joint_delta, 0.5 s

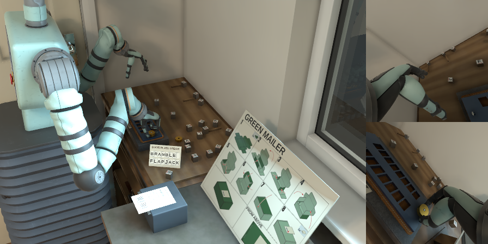R joints 6 21 -35 134 32 -109 70, 342 -116 66, 0 0 -100, 99 15 0, 11, tips 7 23 104, 13 55 105, 6 38 53. L joints 16 -1 -13 138 46 -155 94, 386 175 172, 2 -8 -100, -93 -38 2, 81, tips 12 10 103, 20 -89 104, 5 -89 105. Torso joints 276. Base. Camera -42 -1314 933, 33 77 -55, 92 -39 0

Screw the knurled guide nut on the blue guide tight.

R484445498493447444556489t513516496i502486495m500500500 L499501501501501501499500t500500500i500500500m500499500 B500500500
